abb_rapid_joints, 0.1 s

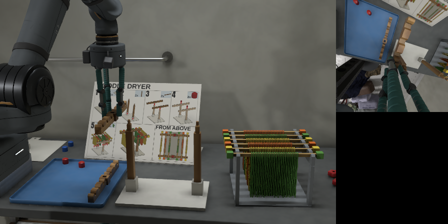R joints -30 -51 30 89 -19 71 -89, 260 468 255, -1 1 -100, 50 86 0, 34. Torso joints 826. Base. Camera 625 -713 581, -16 95 -26, 99 16 -2
MoveAbsJ [-29.8,-50.6,29.9,89.5,-19.0,70.9,-89.3], vmax, fine, tool0;
g_MoveTo 34.4;
Set_torso [825.6];
Set_base [0.0,0.0,0.0];

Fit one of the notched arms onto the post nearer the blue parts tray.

MoveAbsJ [-28.9,-46.9,29.0,86.2,-21.4,76.4,-95.6], vmax, fine, tool0;
g_MoveTo 0.0;
